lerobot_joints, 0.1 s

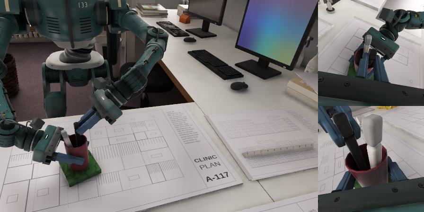R joints 67 11 -77 32 -32 52 -94, 664 5 80, 25 92 -32, 97 -26 1, 62. L joints 83 21 -88 55 131 -49 119, 646 8 159, 21 -79 -58, -97 -25 0, 13. Torso joints 316. Camera 1194 34 597, -78 30 -56, 31 95 8
{"right_j1.pos": 67.4, "right_j2.pos": 11.3, "right_j3.pos": -76.7, "right_j4.pos": 32.2, "right_j5.pos": -31.9, "right_j6.pos": 52.0, "right_j7.pos": -94.4, "right_grip.pos": 56, "left_j1.pos": 82.7, "left_j2.pos": 21.1, "left_j3.pos": -88.0, "left_j4.pos": 54.8, "left_j5.pos": 130.7, "left_j6.pos": -49.2, "left_j7.pos": 118.9, "left_grip.pos": 12, "t1.pos": 315.7}

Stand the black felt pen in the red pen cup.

{"right_j1.pos": 67.4, "right_j2.pos": 11.3, "right_j3.pos": -76.7, "right_j4.pos": 32.3, "right_j5.pos": -31.9, "right_j6.pos": 51.9, "right_j7.pos": -94.3, "right_grip.pos": 51, "left_j1.pos": 82.3, "left_j2.pos": 21.1, "left_j3.pos": -87.9, "left_j4.pos": 54.8, "left_j5.pos": 130.6, "left_j6.pos": -49.0, "left_j7.pos": 118.6, "left_grip.pos": 0, "t1.pos": 315.7}
